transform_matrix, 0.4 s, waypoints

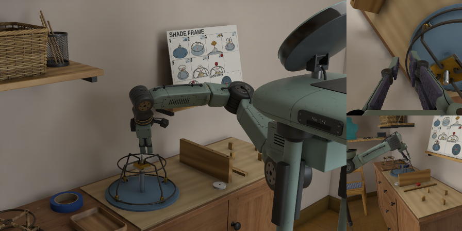R 730 193 167, 40 -31 -86, -72 48 -50, 20. Camera -608 977 761, 79 -53 -29, -56 -83 1
matrix: -0.571 -0.717 0.399 0.730 -0.820 0.484 -0.306 0.193 0.026 -0.502 -0.865 0.167; gripper: 0.020

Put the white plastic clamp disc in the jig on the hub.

matrix: -0.235 -0.922 0.309 0.689 -0.957 0.164 -0.238 0.118 0.169 -0.352 -0.921 0.180; gripper: 0.060
